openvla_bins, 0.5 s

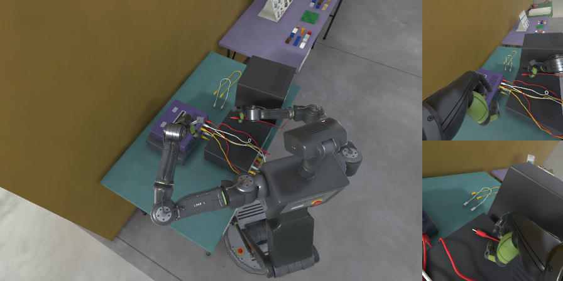R 171 -138 1521, -26 46 85, 15 -85 50, 11, tips 17 29 107, 17 66 108, 6 43 74, -10 41 66, -21 39 59. L -68 -51 1162, 41 37 83, 26 83 -50, 11, tips 18 -29 106, 17 -65 107, 6 -43 74, -10 -40 66, -21 -39 60. Base. Camera 1391, 0 -51 -86

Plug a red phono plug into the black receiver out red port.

125 129 133 128 128 128 29 128 128 128 128 128 128 128 128 128 128 128 128 128 128 128 128 128 128 128 128 128 28 128 128 128 128 128 128 128 128 128 128 128 128 128 128 128 128 128 128
